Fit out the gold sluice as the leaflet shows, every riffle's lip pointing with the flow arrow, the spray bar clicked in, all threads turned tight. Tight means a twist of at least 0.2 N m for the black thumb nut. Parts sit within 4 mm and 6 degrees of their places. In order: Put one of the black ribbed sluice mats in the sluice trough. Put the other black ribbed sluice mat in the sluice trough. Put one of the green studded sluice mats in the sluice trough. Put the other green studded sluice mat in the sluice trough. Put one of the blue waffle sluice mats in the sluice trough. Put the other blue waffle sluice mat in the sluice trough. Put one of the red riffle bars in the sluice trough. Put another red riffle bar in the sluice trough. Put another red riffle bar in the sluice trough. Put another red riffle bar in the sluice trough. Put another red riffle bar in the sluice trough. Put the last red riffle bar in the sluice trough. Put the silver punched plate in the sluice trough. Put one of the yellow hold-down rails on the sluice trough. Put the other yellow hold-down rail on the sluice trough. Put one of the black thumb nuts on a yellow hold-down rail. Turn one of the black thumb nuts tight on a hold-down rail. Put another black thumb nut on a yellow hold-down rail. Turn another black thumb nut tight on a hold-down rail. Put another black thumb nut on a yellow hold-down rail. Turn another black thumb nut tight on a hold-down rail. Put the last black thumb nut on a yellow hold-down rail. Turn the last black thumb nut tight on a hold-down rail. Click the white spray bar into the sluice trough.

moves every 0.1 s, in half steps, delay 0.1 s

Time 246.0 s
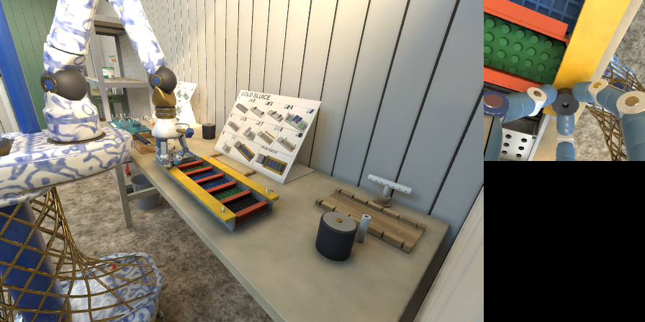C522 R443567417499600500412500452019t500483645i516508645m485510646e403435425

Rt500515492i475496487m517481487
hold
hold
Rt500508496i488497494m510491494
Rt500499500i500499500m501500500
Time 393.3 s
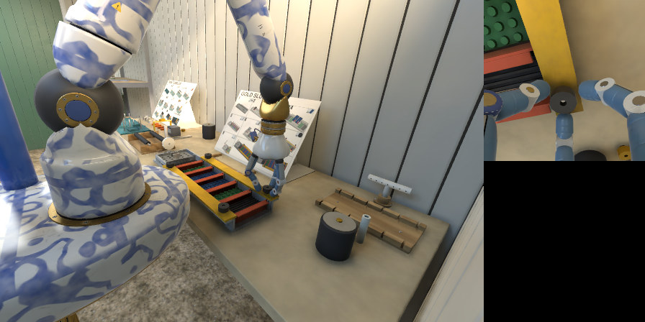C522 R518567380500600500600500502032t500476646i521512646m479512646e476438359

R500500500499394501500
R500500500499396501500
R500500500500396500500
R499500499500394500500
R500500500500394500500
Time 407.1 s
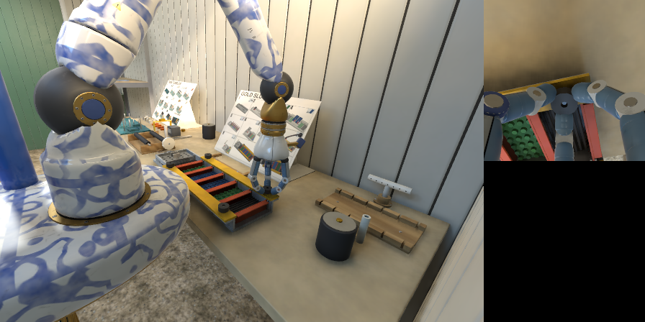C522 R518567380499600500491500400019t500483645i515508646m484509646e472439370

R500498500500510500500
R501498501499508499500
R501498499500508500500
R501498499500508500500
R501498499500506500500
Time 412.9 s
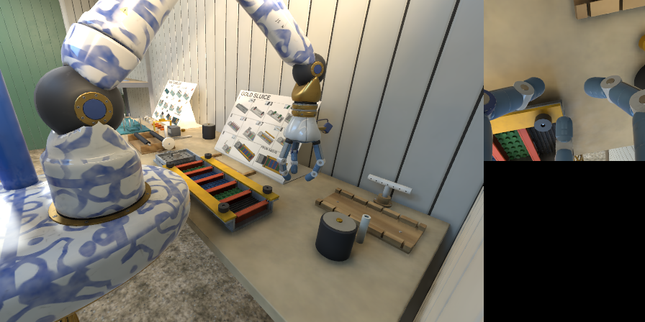C522 R540557383500600492506492401043t500470647i526515647m474515647e477444375

R587498512490410495500
R586500510490410493500
R585500509492412491500
R585500509495410488500
R587500509496410487500
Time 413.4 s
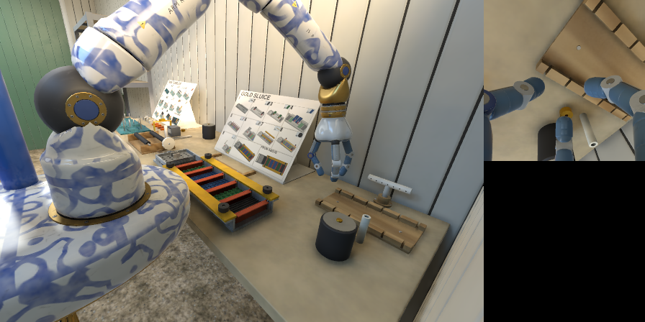C522 R564557386513598488577482439043t500470647i526515647m474515647e489452374

R589500508498410489500
R590502509499410487500
R596502509502410487500
R602500509503412489500
R602502509505420490500
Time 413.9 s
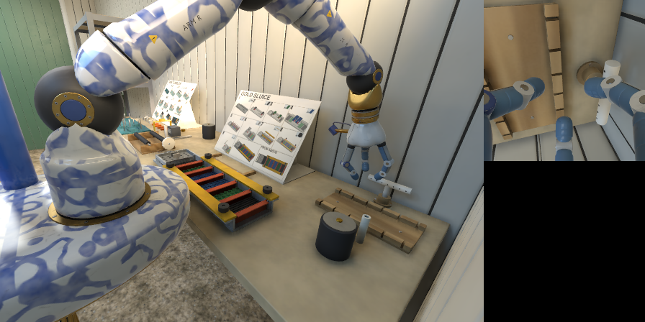C522 R589557389527596505595473518043t500470647i526515646m474515647e503461362

R582502506506440492500
R558500504505460493500
R530500503504480496500
hold
hold
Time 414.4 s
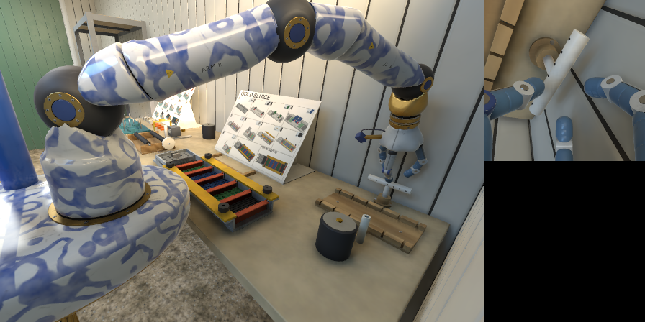C522 R608557390526594521574467559043t500470647i526515646m474515647e516481354

hold
hold
R500518506
R501534510501500501500
R501536507
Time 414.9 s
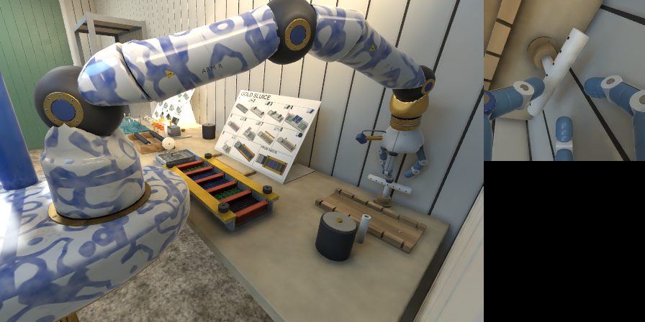C522 R608558391526594522573466559043t500470647i526515646m474515647e516481354

R501528501
R499524499
R500522500
R500514500
hold
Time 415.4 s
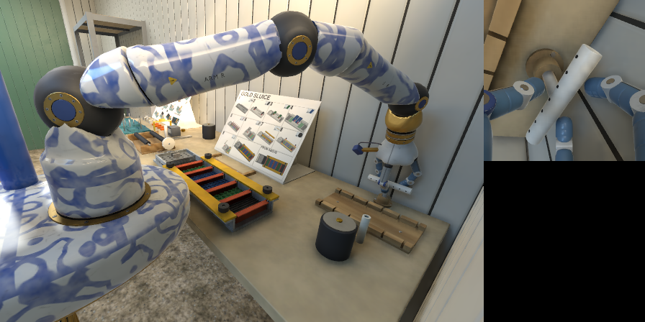C522 R608567392525594522574466559043t500470647i526515647m474515647e518486355

hold
hold
R500500500t500506500i495497500m505497500
Rt500511500i491494500m510495500
Rt500512500i490494500m510494500
Rt500508500m507496500
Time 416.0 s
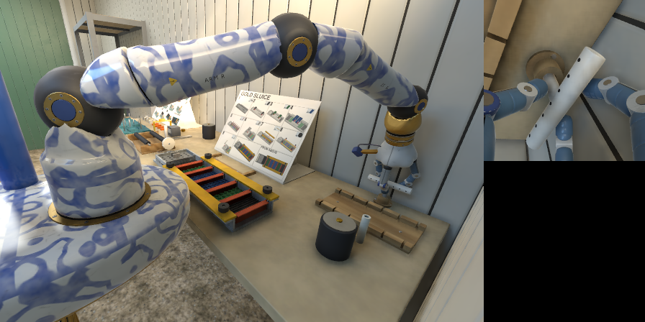C522 R608567392526594522574466559034t500476647i522513647m478512647e518486355

Rt500503498i496498498m504497498
Rt500507496i492495495m508495495
Rt500510494i488493492m512493492
Ri490493494m510494494
Rt500511495i491493495m509493495
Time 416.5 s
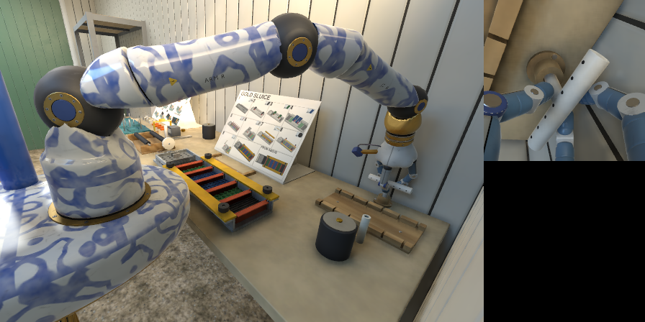C522 R608567392525594522574466559019t500480646i513509644m487509645e518486355

Rt500511496
hold
Rm507494496
hold
R501490501
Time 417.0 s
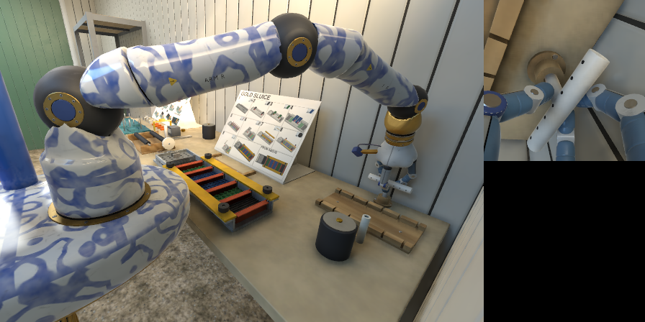C522 R608567392525594522574467559016t500480646i511509644m489508644e518486355

R501474501
R499460501
R496456501
R473456506
R436454513t500508497m505496497
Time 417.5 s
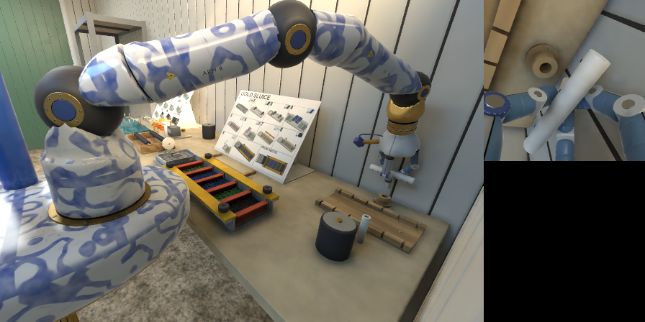C522 R607559392526594522574466559009t500484645i509507642m491506642e516482354

R407452523
R397452533
R395454537500500503500i495495498e435412500
R395454540e433424502
R392458543500502503500
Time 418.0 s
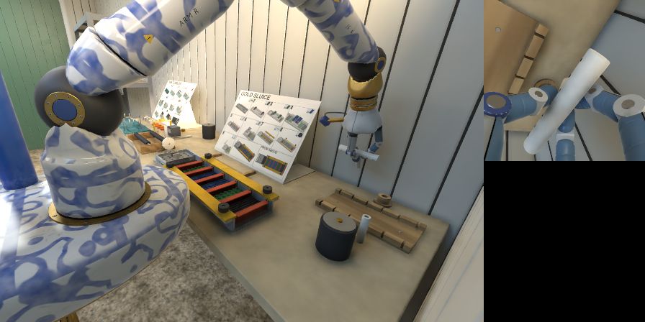C522 R582547400526594522573466558009t500485645i509507643m492506642e501456353

R392462545498506504500
R393468547497516506500
R391472547495532510500
R389476548494544514500
R389480551492552515500
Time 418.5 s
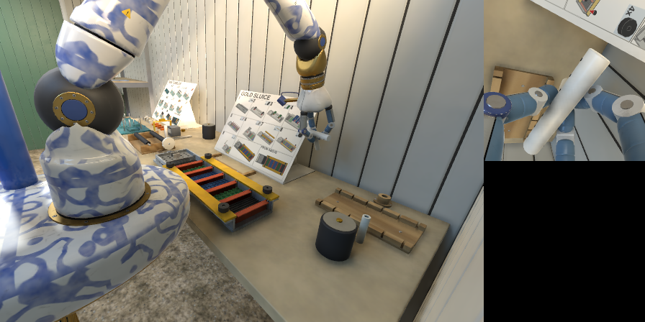C522 R552538411526595515584470545009t500485645i509507643m492506642e481440359

R391484550494556517500
R391488550495560518500i494496496
R389494551496562520500
R390498552499564520500
R389500551501564521500
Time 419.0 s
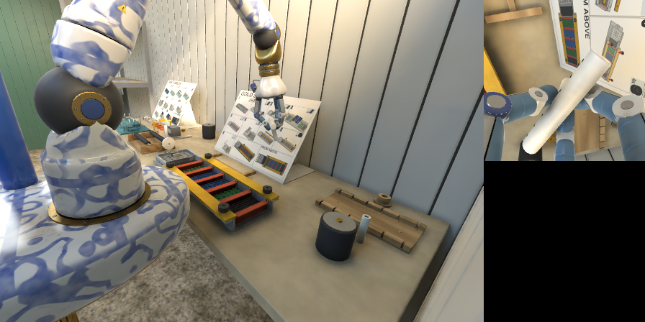C522 R522535424515599500599485495008t500485645i508507643m491506643e466436369

R389504548502562520500i495495497m505497498
R389510548505562520500
R391512547508558517500
R389516545508554514500
R391520544509550513500
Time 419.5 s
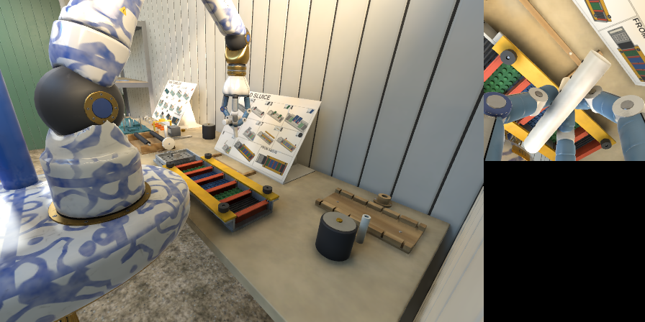C522 R492537436498600500581502442009t500485645i508507643m491507643e459436374

R391524544508540512500
R391526544507524507500
R391530544504512504500
R392534543e479514530
R394538541
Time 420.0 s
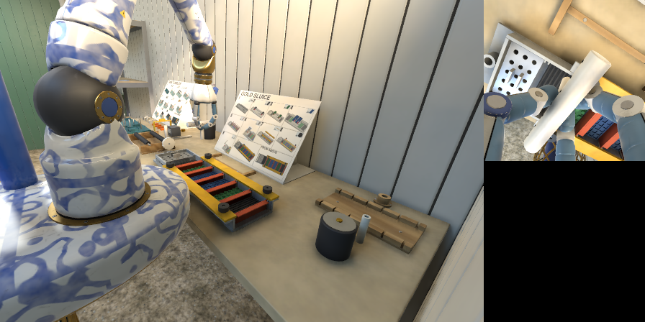C522 R462545448493600506563509423009t500485645i508507643m491507643e450436379

R395540540
R399540539
R408538536
R425530528
R450520519
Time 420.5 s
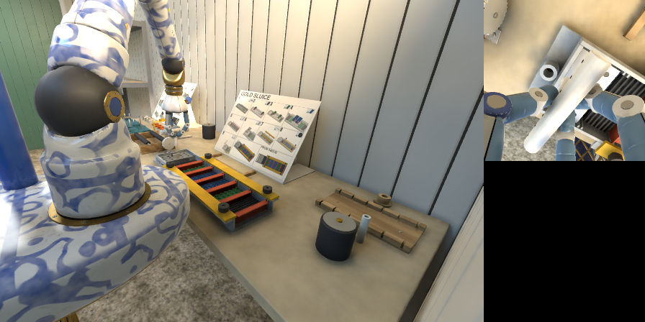C522 R436556459493600506563509423009t500485645i508507643m491507643e442443390

R473510509
hold
hold
hold
R500500500m506497497
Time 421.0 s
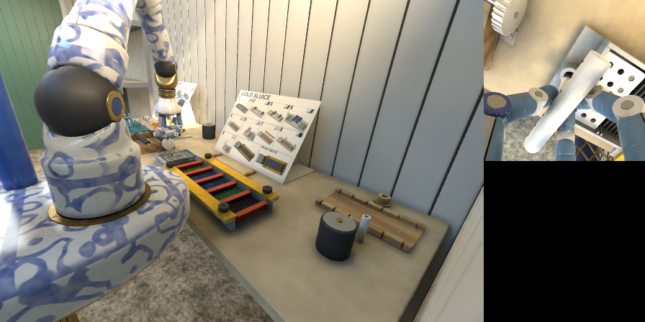C522 R431557460493600506563509423009t500485645i508507643m491507643e439445393

hold
R500500500
hold
hold
R500512497500496500500
R502522496500494500500
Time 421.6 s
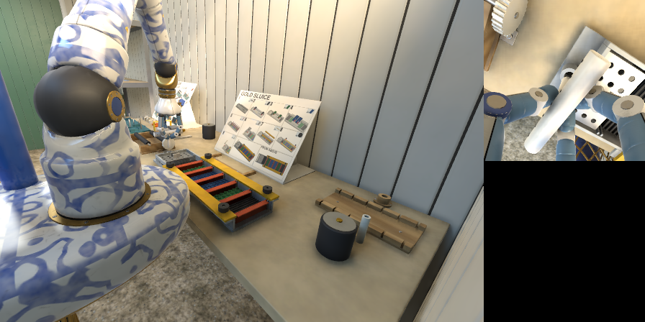C522 R431558460493600506563510423009t500485645i509507643m492507643e439445393

R502518496
R500508497
R499504499
R500506500
R500506500
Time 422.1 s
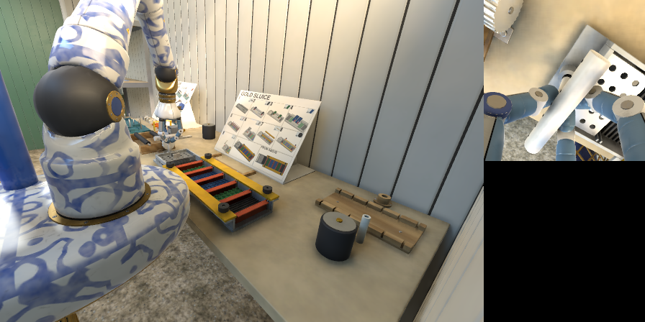C522 R431562460492600506565510425009t500485645i509507643m492507643e439446395

R500506500
R500506500
R500508500
hold
hold
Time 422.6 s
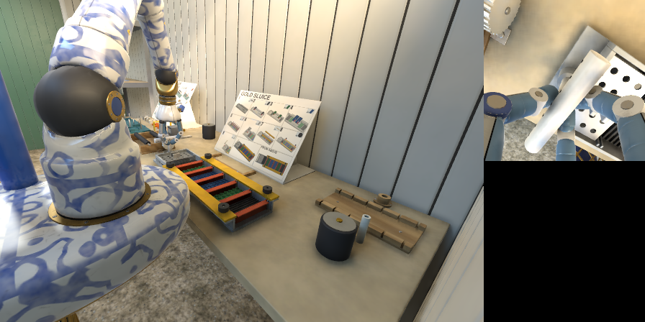C522 R431564460492600506565510425009t500485645i509507643m492507643e439447396

hold
R501506499t500512494i488491492m512493493
R501514499t500515492i485489489m515491490
R500516500t500516491i483488488m516490489
R500514500
R500512500m515491490
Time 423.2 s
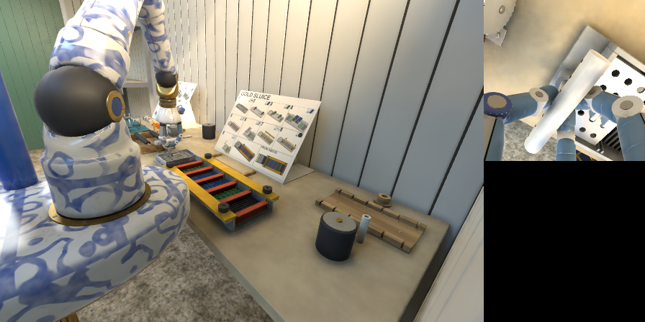C522 R431566460492600506565509425007t500485645i508507643m493506643e439448397

R500510500i484489489
R500508500
R500510500
R500512500
R499514499
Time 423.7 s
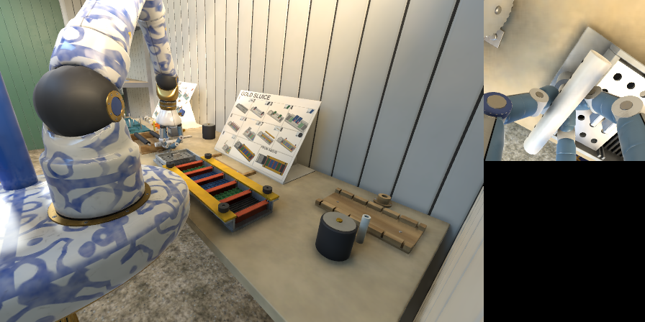C522 R431568460492600506565510425007t500486645i508507643m493507643e439449398

R499518499
R499518499
Rt500516492i485489490m514489490
R499518499
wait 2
R499514499
R499510499
R499506499
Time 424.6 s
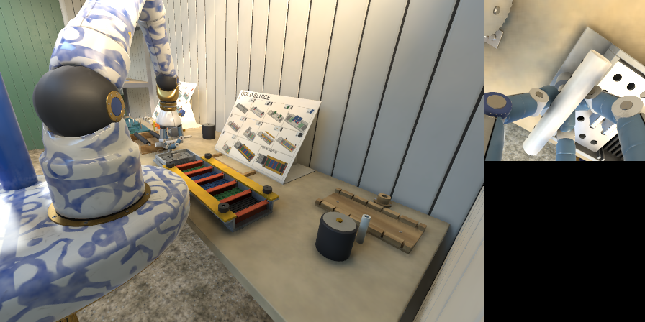C522 R431568460492599507565510425006t500485645i507507642m493506642e439449398

R497502500
R499498501
R500496500
R499496499
hold
hold
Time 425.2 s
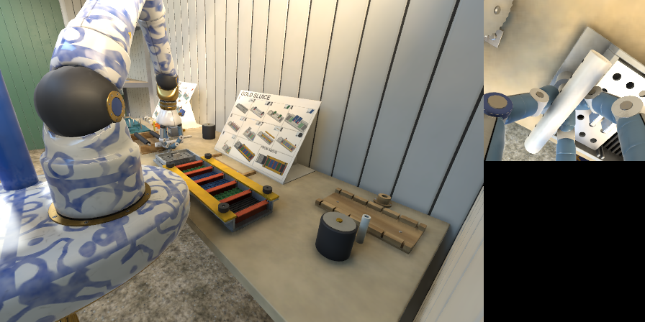C522 R431568460492600506565510424007t500486645i508508643m493506643e439449398

Rt500508496i492494495m508494495
Rt500499500i499500500m500499500
Ri501500500m499500500
Rt500499500i501501500m499501500
Rt500499499i501501499m498501499
R500498500t500497499i502501499m498501499
Rt500491500i510504501m488505501
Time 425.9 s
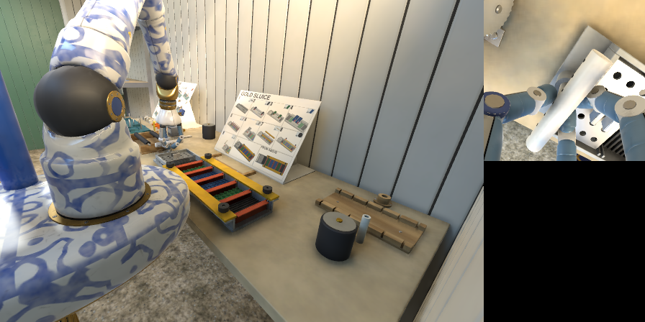C522 R431567460492600506565510425013t500483645i510510644m491509643e439449398

Rt500490501i516505502m483507502
Rt500492502i515505503m483506503
Ri507502502m493503502
Rt500498501m499500501
hold
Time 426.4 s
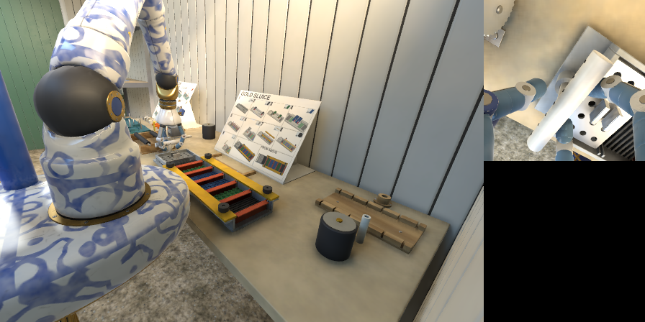C522 R431567460492600506565510425042t500472647i526515647m474515646e439449397

Rt500499500
hold
R500500500
R500490500
R500470500
R500446500
R500424500
R500410500
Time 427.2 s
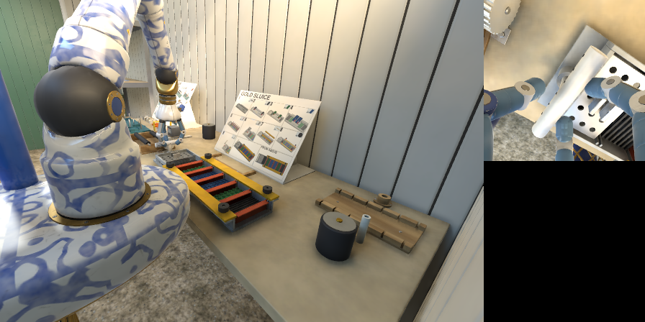C522 R431561460492600506565510425042t500471647i526515647m475514646e439446394

R500400500
R500408500
R500424500
R500450500
hold
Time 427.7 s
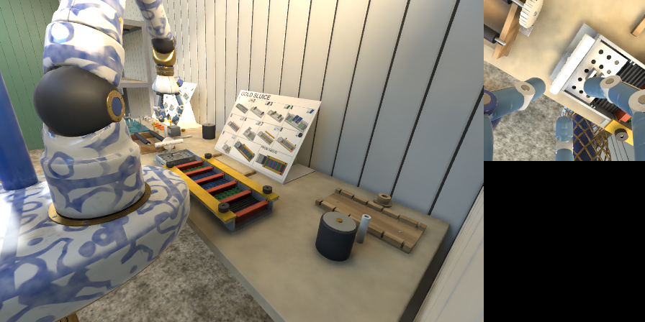C522 R431537460492599507565510425042t500471647i526515647m475514646e439438384

hold
hold
R500500500
hold
hold
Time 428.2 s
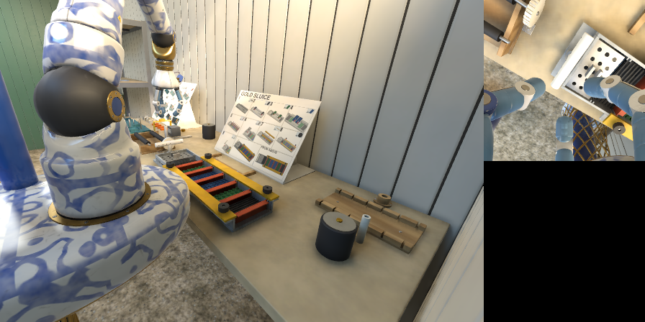C522 R431535460492600506565510425042t500471647i526515647m475514646e438438383

hold
hold
hold
hold
hold
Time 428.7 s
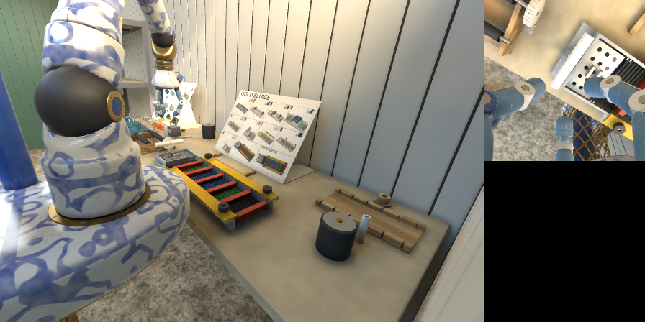C522 R431535460492600506565510425042t500471647i526515647m475514646e438438383

done
